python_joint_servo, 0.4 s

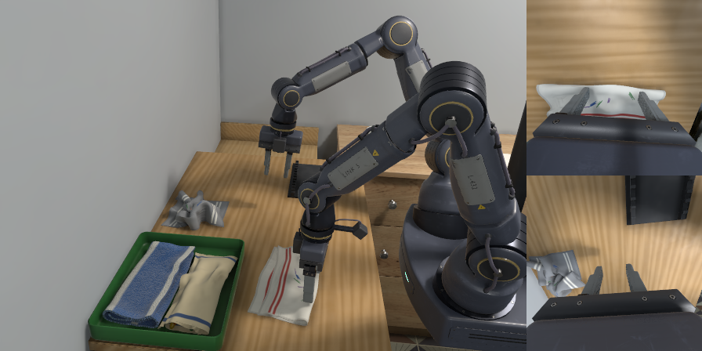R joints -4 31 7 90 -28 61 -66, 516 -183 120, 8 0 -100, -100 1 -8, 42. L joints -13 28 -4 116 -27 42 23, 400 162 33, 0 0 -100, 13 99 0, 90. Torso joints 486. Base. Camera 418 987 706, 10 -88 -46, -99 -13 2
right.servo_j([-0.062, 0.537, 0.128, 1.571, -0.488, 1.063, -1.158])
right.gripper.move(0.042)
left.servo_j([-0.224, 0.497, -0.069, 2.023, -0.474, 0.736, 0.403])
left.gripper.move(0.090)
torso.move(0.486)
base.move(0.000, 0.000, 0.000)

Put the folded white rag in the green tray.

left.servo_j([-0.218, 0.536, -0.079, 2.020, -0.486, 0.697, 0.411])
